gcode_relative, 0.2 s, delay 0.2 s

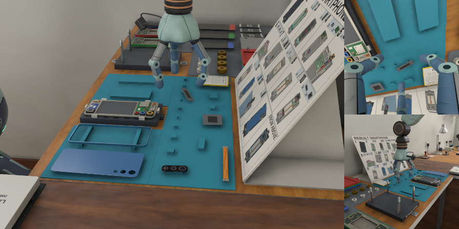R 473 59 51, 0 0 -100, 71 70 0, 87, tips 0 -51 147, 45 26 147, -45 26 147. Base. Camera 559 -768 399, -11 87 -47, 99 12 0

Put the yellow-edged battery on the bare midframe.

G91 G1 X11.9 Y17.0 Z-1.0 A-0.3 B-0.4 C-2.6 S87.5
